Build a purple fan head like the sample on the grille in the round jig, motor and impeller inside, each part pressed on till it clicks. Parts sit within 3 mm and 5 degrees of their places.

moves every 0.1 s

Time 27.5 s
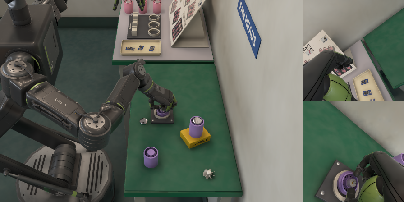C543 R510728490500600500600500498014t517526607i517567609m506544564r490543558l478541553e458679417 L474668585500600499400500496096t515512623i521394624m504394625r487393622l472396602e416654644

R499498500i500498499m500499506r500498503l501499504
Rm500500506r500499503l500500503
Rm500500506l500500503
R500499499501500498500i500499500m500500504r500500502l500500502
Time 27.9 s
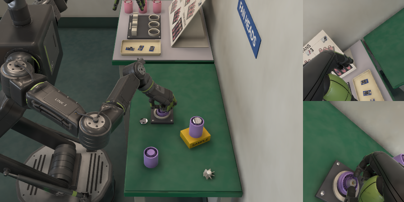C543 R510728490500600500600500498010t518529607i517565608m506544572r490541561l478541556e458679417 L474668585500600499400500496096t515512623i521394624m504394625r487393622l472396602e416654644

R500500499503500494500m500500503r500500502
R499501498505500490500r500500502
R498501498505500488500r500500502l501500501
R498501499505500489500m500500501r500500502
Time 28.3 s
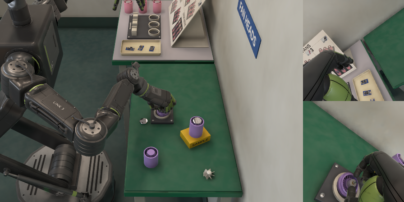C543 R510729490515599506599486498010t518529607i518565608m506544574r490541564l478540558e455681414 L474668585500600499400500496096t515512623i521394624m504394625r487393622l472396602e416654644

Rr500500502
Rl500499501
R500499499r500499501
Rr500499501
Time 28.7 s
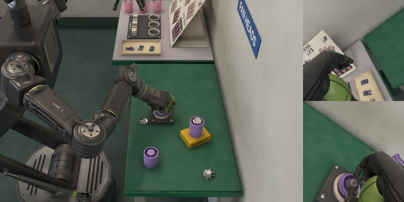C543 R511729490517598508598483498010t518529607i518565608m506543574r490541566l478539559e454682412 L474668585500600499400500496096t515512623i521394624m504394625r487393622l472396602e416654644

Rt500505500i501495500
R499498499
Ri501495500
Rt500500499
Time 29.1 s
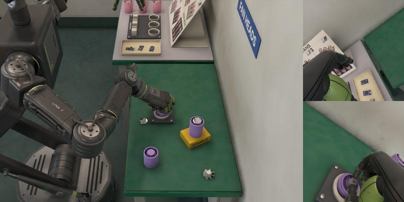C543 R511729490517598508598483498004t518533607i518561608m506544574r490540566l478539559e454682412 L474668585500600499400500496096t515512623i521394624m504394625r487393622l472396602e416654644

Ri500497498m500500499
Rt501503497i501495497m500500497r500500497l501500498
Rt501507496i501493496
Ri501495497m500500497r500500497l501501497
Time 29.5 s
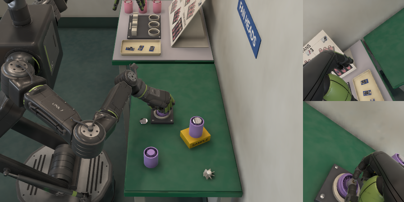C543 R511729490517598508598483498004t518533606i519559607m506544572r490540564l479539557e454682412 L474668585500600499400500496096t515512623i521394624m504394625r487393622l472396602e416654644

Rt500508497i501493497m500500497r500500497
Rm500500497r500500497l501500498
Rm500500497r500500497l500500498
Rm500500497r500500497l500500498
hold
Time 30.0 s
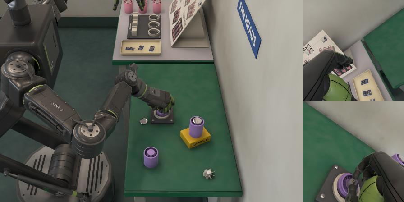C543 R511729490517598508598483498003t518533606i518559608m507544567r490540560l479540554e454682412 L474668585500600499400500496096t515512623i521394624m504394625r487393622l472396602e416654644

Rm500500497r500501497l500501498
hold
hold
R499499499498500504500m500501498r500501499l500501498
R499499499495500509500
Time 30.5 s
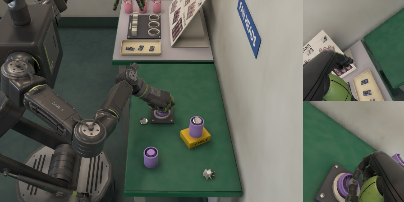C543 R510729489513599506599487498004t518533606i518559608m507544564r490541557l478541552e454682413 L474668585500600499400500496096t515512623i521394624m504394625r487393622l472396602e416654644

R500499500494500512500
R500500500495500512500r499501499
R499501500497501508500
R499502500
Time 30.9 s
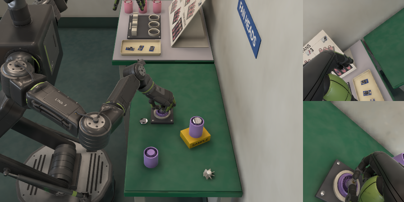C543 R510729490499600500600501498004t517533606i518559608m507545563r490542556l478542551e458679417 L474668585500600499400500496096t515512623i521394624m504394625r487393622l472396602e416654644

R499500499500500500500
R499499499
hold
hold
Rt501506497i501494497r500501500
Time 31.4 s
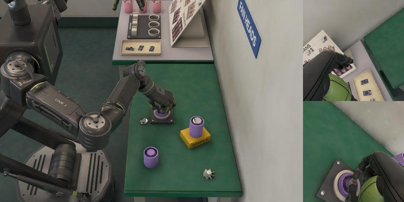C543 R510729489500600500600500498004t517533606i518559608m507545563r490542556l478542551e458679417 L474668585500600499400500496096t515512623i521394624m504394625r487393622l472396602e416654644

Rt500502499i500498499
Rt500499500i500501500r500499500
Rt500496501i500503500r500499500
Ri500503500
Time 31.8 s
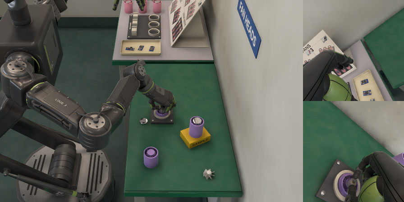C543 R510729489500600500600500498007t518531607i518561608m507545563r490542556l478542551e458679417 L474668585500600499400500496096t515512623i521394624m504394625r487393622l472396602e416654644

Rt500497500
Rt500500499i500502500m500499504r500499502l500499501
Rm500498507r500499506l501498505
Rm500499509l500498504
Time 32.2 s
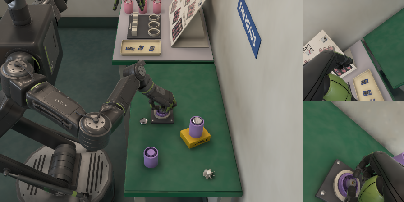C543 R510729489500600500600500498008t518530606i518563608m507543568r490541560l478540553e458679417 L474668585500600499400500496096t515512623i521394624m504394625r487393622l472396602e416654644

R499496499l501498504
R498494499m500501504r500500502l500499504
R498495500r500500502l501500504
Rr500500502
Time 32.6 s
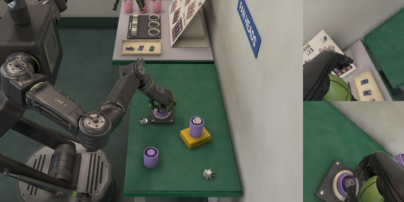C543 R510728490500600500600500498009t518530606i518564608m507544573r490540563l478539558e458679417 L474668585500600499400500496096t515512623i521394624m504394625r487393622l472396602e416654644

Rm500500501r500500502
R500499499r500500502l500500501
Rt500505500i500495500r500500502
hold
Ri500495500
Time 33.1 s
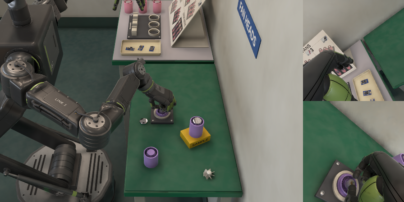C543 R510728489500600500600500498004t518533606i518560608m507544574r490540566l478539560e458678417 L474668585500600499400500496096t515512623i521394624m504394625r487393622l472396602e416654644

Rt500502500i500497500
Rt500501500i500498500
Rt500502500
Rt500498500
Rt500503497i501494497m500500499r500500499l501500499
Rt500502500i500499500m499500500r500499500l501500500
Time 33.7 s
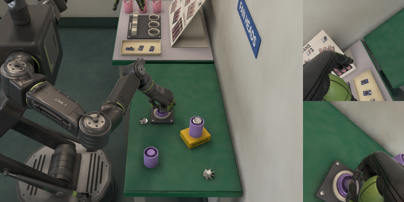C543 R510728489500600500600500498000t518535606i518557608m507544574r490540566l478539560e458678417 L474668585500600499400500496096t515512623i521394624m504394625r487393622l472396602e416654644

Rt501505498i501495498m500500499r500500499l500500499
Rt500500502i500503502m500500501r500500501l500500501
hold
Ri499503501
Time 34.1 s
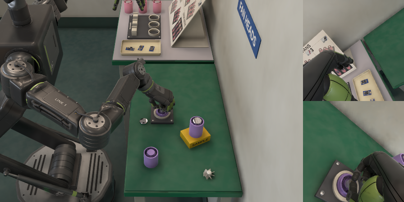C543 R510728489500600500600500498000t518538606i519556608m506543574r490540566l479539560e458678417 L474668585500600499400500496096t515512623i521394624m504394625r487393622l472396602e416654644

R500502500
R500506500
R499508499
R498510498
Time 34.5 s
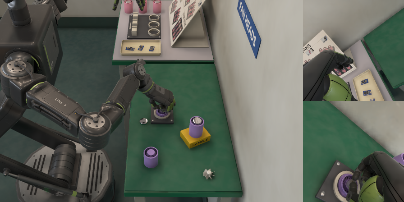C543 R510729490501600500600499498000t517537606i519557607m507544574r490540566l479539560e458679417 L474668585501600499400501496096t515512623i521394624m504394625r487393622l472396602e416654644

R498513498t500500501i500500501
R499515498t500502500i500498500m500500499r500500499l500500499
R499515498t501506498i501494498m500500497r500500497l500500497
Rt502512496i502490496l501500497
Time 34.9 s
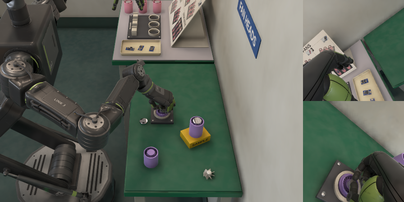C543 R510730490501600501600499498000t517539603i519555605m507544573r490540565l478539559e458680417 L473668586501600499400501496096t515512623i521394624m504394625r487393622l472396602e416654644

Rt502514493i502488494m500500497r500500497
Rt503514494i502489495m500500497r500500497l501501497
R499513498t502513495i501490496m500500497
R499515498t502512495m500500497r500500497
